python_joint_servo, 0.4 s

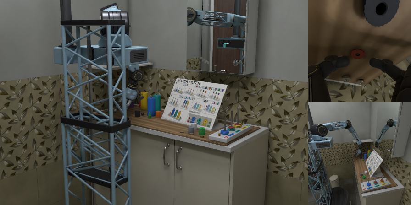R joints -44 78 -22 84 77 40 132, 640 414 899, -11 30 -95, -95 -31 1, 43, tips 0 -34 158, 30 125 157, 0 32 160, -30 125 157. Torso joints 853. Base. Camera -1349 -1188 1493, 81 55 -20, 56 -83 0
arm.servo_j([-0.765, 1.362, -0.376, 1.474, 1.336, 0.692, 2.310])
arm.gripper.move(0.043)
arm.move_thumb(0.000, -0.034, 0.158)
arm.move_index(0.030, 0.125, 0.157)
arm.move_middle(0.000, 0.032, 0.160)
arm.move_ring(-0.030, 0.125, 0.157)
torso.move(0.853)
base.move(0.000, 0.000, 0.000)

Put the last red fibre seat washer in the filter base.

arm.servo_j([-0.757, 1.400, -0.351, 1.441, 1.364, 0.650, 2.283])
arm.move_middle(0.000, 0.033, 0.160)
